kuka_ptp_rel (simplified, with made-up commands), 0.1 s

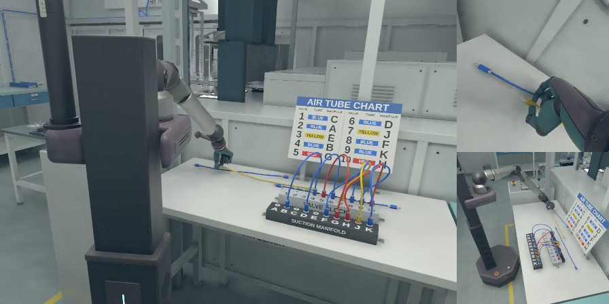R joints -8 92 -37 60 116 19 -69, 714 -119 26, 3 9 -100, 94 -35 0, 0, tips 18 35 106, 19 57 107, 6 43 64, -10 41 58, -21 40 52. Torso joints 879. Base. Camera -752 -289 554, 95 8 -29, 9 -100 2

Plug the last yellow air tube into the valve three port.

PTP_REL {A1 -0.07, A2 -0.35, A3 0.08, A4 0.32, A5 -0.38, A6 -0.15, A7 0.38}
GRIP(0.4)
SET_middle({middle_x 0.0, middle_y 1.0, middle_z -0.2})
SET_little({little_x -0.3, little_y 0.8, little_z -0.9})
